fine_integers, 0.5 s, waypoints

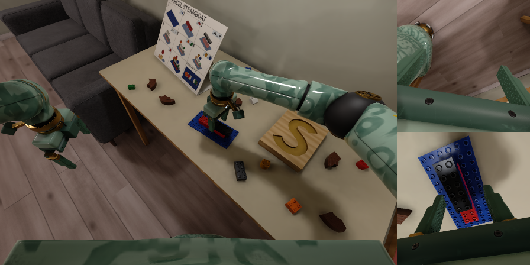R 519 -71 75, 1 -2 -100, -71 71 -2, 58. L 396 374 112, 1 1 -100, 100 1 1, 110. Base. Head 0 56. Camera 138 1 579, 56 0 -83, 0 -100 0
51915,-7058,7543,12050,-29011,260,5847,39647,37418,11224,22064,22345,137,11000,0,0,0,-7,9786

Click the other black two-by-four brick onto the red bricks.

37843,-13245,6552,2670,-31287,126,5847,39631,37364,11247,22070,22347,148,11000,-27,0,-2,-5,9786
